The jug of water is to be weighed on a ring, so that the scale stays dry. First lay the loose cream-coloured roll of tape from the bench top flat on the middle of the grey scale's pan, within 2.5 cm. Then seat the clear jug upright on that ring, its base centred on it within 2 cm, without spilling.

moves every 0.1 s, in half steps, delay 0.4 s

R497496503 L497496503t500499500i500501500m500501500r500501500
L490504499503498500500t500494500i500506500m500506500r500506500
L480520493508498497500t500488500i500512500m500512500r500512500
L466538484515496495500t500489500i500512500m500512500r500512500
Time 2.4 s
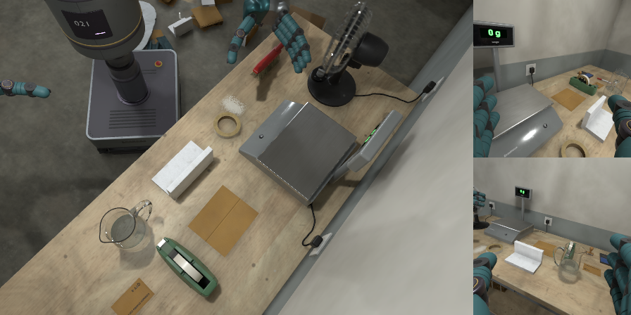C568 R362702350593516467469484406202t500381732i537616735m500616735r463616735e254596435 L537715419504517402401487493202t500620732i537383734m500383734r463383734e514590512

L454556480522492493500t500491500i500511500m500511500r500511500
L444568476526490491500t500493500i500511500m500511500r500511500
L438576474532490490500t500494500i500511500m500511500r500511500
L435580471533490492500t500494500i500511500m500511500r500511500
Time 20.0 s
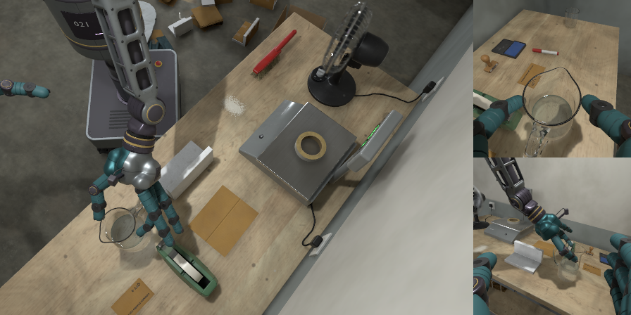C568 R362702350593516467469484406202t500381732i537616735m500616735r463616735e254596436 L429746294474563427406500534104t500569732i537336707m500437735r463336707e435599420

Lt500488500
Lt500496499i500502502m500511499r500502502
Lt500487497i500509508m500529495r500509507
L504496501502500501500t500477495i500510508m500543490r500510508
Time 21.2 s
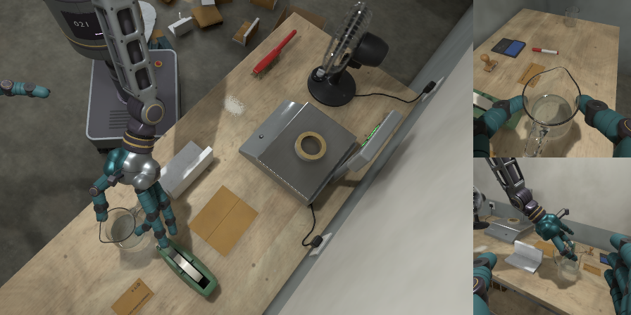C568 R362702350593516467469484406202t500381732i537616735m500616735r463616735e254596436 L428746294474563427406500534090t500559732i537354721m500441734r463354720e435599420

L502458504i500508504r500509505
L502444501
L500440503
L502442507i500503501r500502501
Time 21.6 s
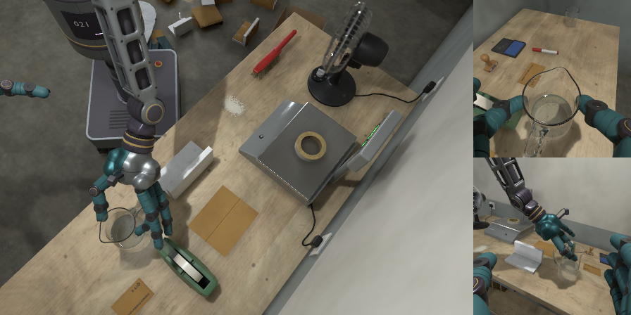C568 R362702349593516467469484406202t500381732i537616735m500616735r463616735e254596436 L429746294474564427406500534090t500559732i537368729m500441734r463367728e436598421

L500452506
L502464504
L502480504
hold
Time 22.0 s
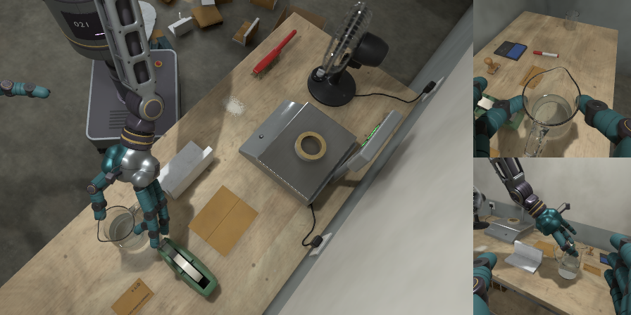C568 R362702350593516467469484406202t500381732i537616735m500616735r463616735e254596436 L429738294474564427406500533090t500559732i537374732m500441734r463375732e437592425

hold
L500488506497500500500
hold
hold
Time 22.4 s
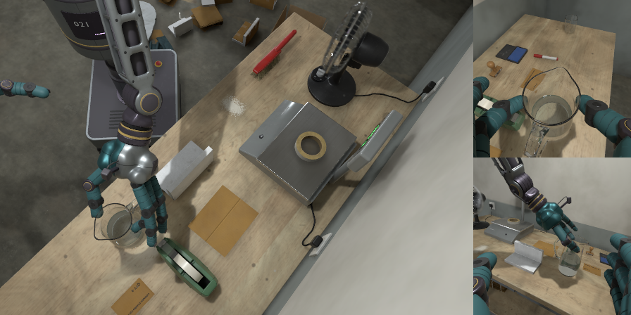C568 R362702349593516467469484406202t500381732i537616735m500616735r463616735e254596436 L429734294474564428406500533090t500559732i537376732m500441734r463375732e437590427

L506476508
L514462512498498499500
L521446515498496499500
L526438519500496500500
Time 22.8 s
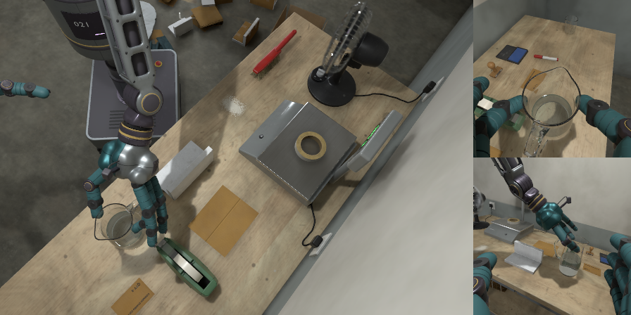C568 R362702349593516467469484406202t500381732i537616735m500616735r463616735e254596436 L429734294474563427406500533090t500559732i537376732m500441734r463375732e437590426

L532426522499496502500
L539418525500494500500
L549414532500494500500
L560412535500492500500
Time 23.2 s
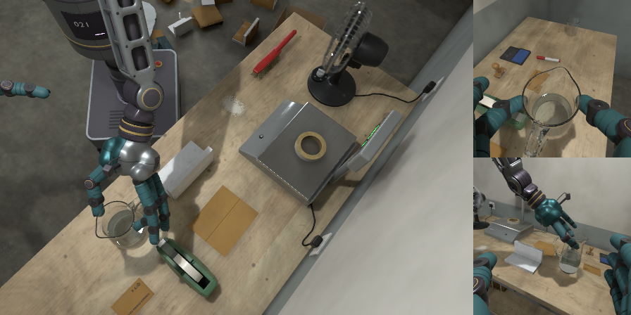C568 R362702349593516467469484406202t500381732i537616735m500616735r463616735e254596436 L432728296476563426405500531090t500559732i537376732m500441734r463376732e439585431

L574424542500486500500
L582436546497482500500
L589454552499478502500
L591468551500476500500
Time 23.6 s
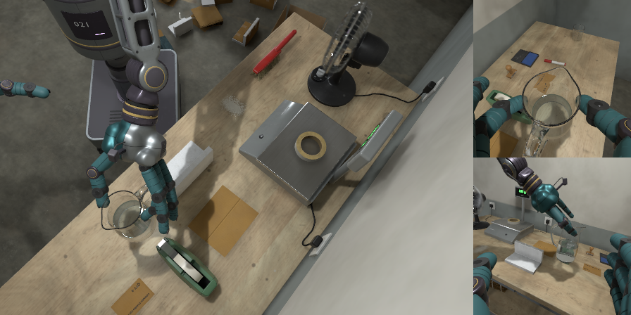C568 R362702349593516467469484406202t500381732i537616735m500616735r463616735e254596436 L441713300479563425404500527090t500559732i537376732m500441734r463376732e444574443

L592482552500474500500
L592490552498474499500
L594492554498474499500
L594490554501474498500
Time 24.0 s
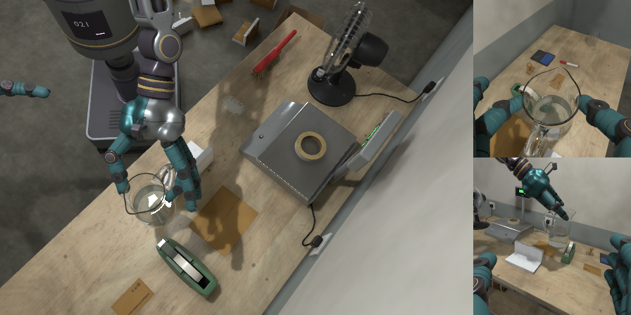C568 R362702350593516467469484406202t500381732i537616735m500616735r463616735e254596436 L459703309490563423401499512090t500559732i537376732m500441734r463376732e447566453

L595488555501474498500
L595488552500474497500
L595490552500474497500
L593490551501472498500
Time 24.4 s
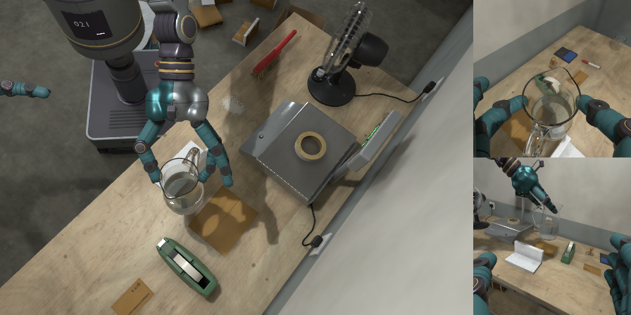C568 R362702349593516467469484406202t500381732i537616735m500616735r463616735e254596436 L476702318502563422400499496090t500559732i537376732m500441734r463376732e445564456

L594490554500472500500e491506489
L594488554500474497500e493508486
L594488554500474497500e491510482
L593488551500474497500e487512478
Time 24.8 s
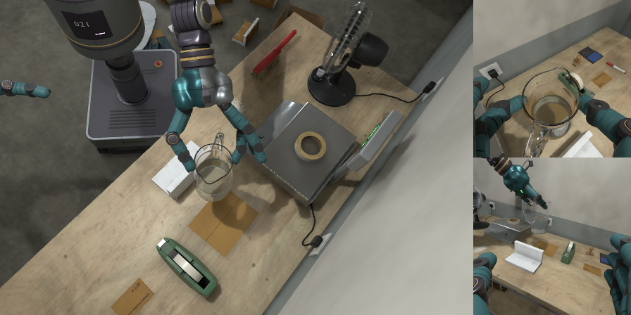C568 R362702350593516467469484406202t500381732i537616735m500616735r463616735e254596436 L497702328516563424402500478090t500559732i537376732m500441734r463376732e444562458

L589490550500474497500e478518468
L583488547500474497500e475520465
L574488542500478497500e470522458
L565488537500480497500e474522462
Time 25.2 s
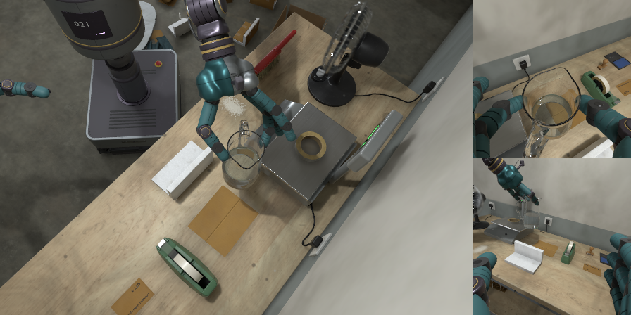C568 R362702350593516467469484406202t500381732i537616735m500616735r463616735e254596436 L518702339530563429408499461090t500559732i537376732m500441734r463376732e444562457

L554488533500482497500e482522466
L542488528500484497500e481520470
L529488522500490497500e479520469
L518488516500492497500
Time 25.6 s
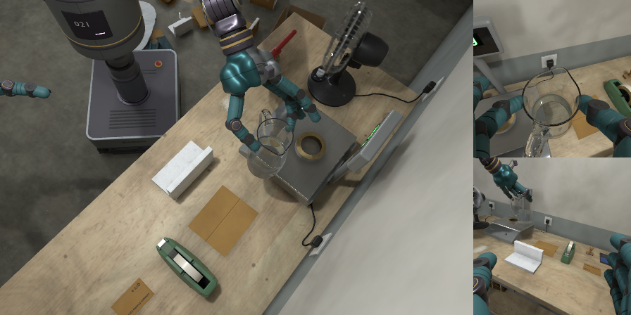C568 R362702350593516467469484406202t500381732i537616735m500616735r463616735e254596436 L536702348541563434416499446090t500559732i537376732m500441734r463376732e442564454

L509486511
hold
hold
hold
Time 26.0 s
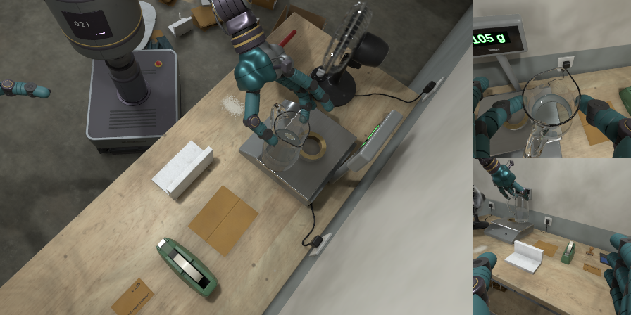C568 R362702350593516467469484406202t500381732i537616735m500616735r463616735e254596436 L547702353548563439422499438090t500559732i537376732m500441734r463376732e440567449

hold
hold
L495486503
L493486505
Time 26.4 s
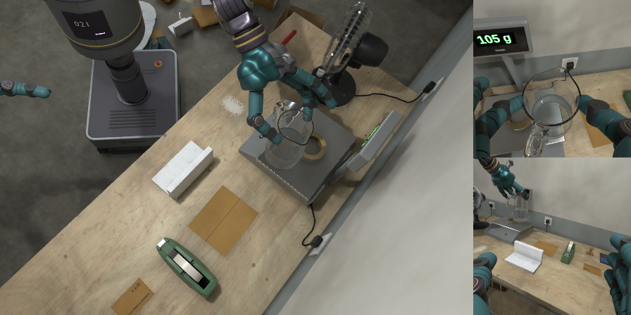C568 R362702350593516467469484406202t500381732i537616735m500616735r463616735e254596436 L548702354549563440423500436090t500559732i537376732m500441734r463376732e439568448

hold
hold
hold
L508488509501498498500
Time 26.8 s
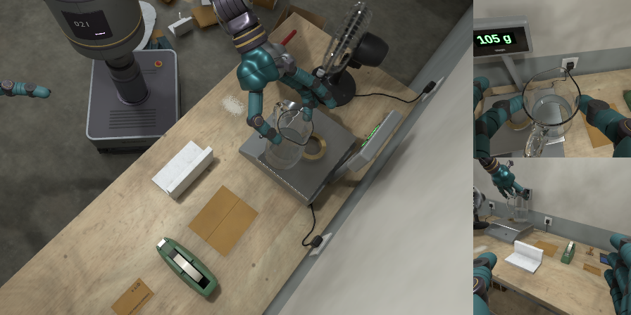C568 R362702350593516467469484406202t500381732i537616735m500616735r463616735e254596436 L548702354549563440423500436090t500559732i537376732m500441734r463376732e438568448

L521490518
L538492527500496500500
L547492532498494499500
L555492537498494499500
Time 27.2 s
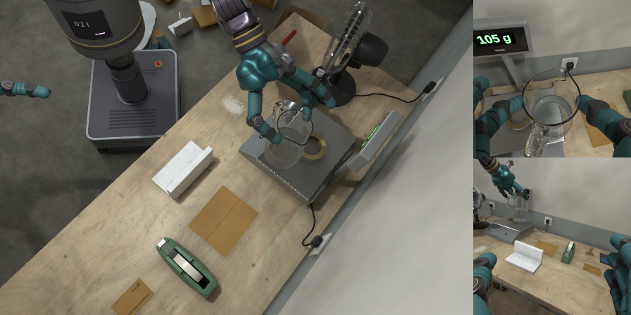C568 R362702350593516467469484406202t500381732i537616735m500616735r463616735e254596436 L548702354549563440423500436090t500559732i537376732m500441734r463376732e438568448

L561492539498494499500
L566492543498492499500
L562494542498492499500
L553500537498492499500e536520494
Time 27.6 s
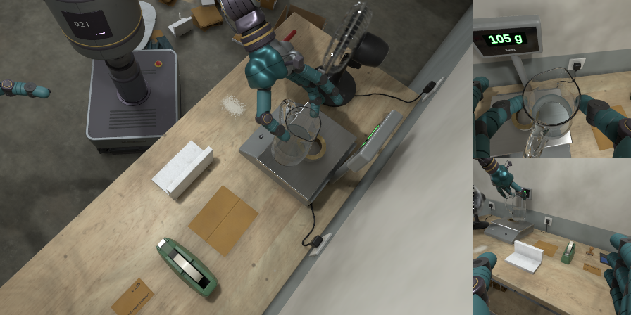C568 R362702350593516467469484406202t500381732i537616735m500616735r463616735e254596436 L557703358552563442425500433090t500559732i537376732m500441734r463376732e444569449

L541506529
L521514518501496498500
L503518508
L492516503
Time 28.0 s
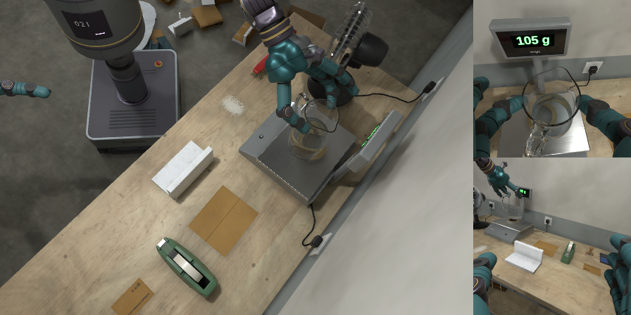C568 R362702350593516467469484406202t500381732i537616735m500616735r463616735e254596436 L570704365554563444428500430090t500559732i537376732m500441734r463376732e451571449

L493510505
L493506505
L495504506
L496498505
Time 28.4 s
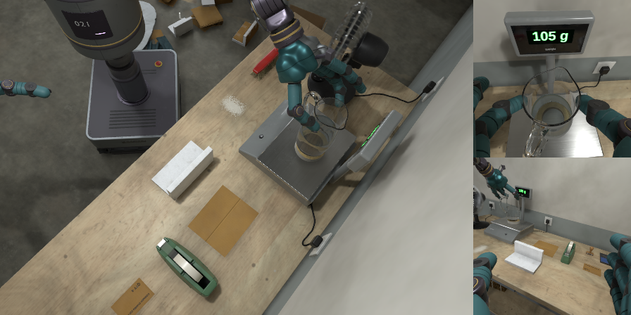C568 R362702350593516467469484406202t500381732i537616735m500616735r463616735e254596436 L577711369555563446430500428090t500559732i537376732m500441734r463376732e455576445

hold
L496496505
hold
L497502503t500478496m500533494
